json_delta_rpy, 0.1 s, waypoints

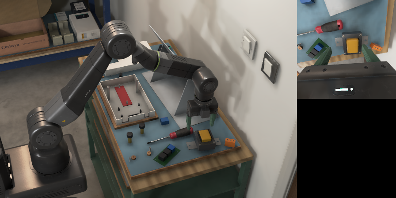R 651 -87 124, 0 0 -100, 99 -14 0, 85. Base. Camera 19 -1194 1370, 26 70 -66, 94 -34 1

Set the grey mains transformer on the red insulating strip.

{"arm": {"position": {"x": 16.5, "y": -15.4, "z": -11.0}, "rotation": {"roll": 0.0, "pitch": -0.3, "yaw": -0.2}}, "base": {"forward": -0.1, "left": -0.3, "turn_left": 0.0}}
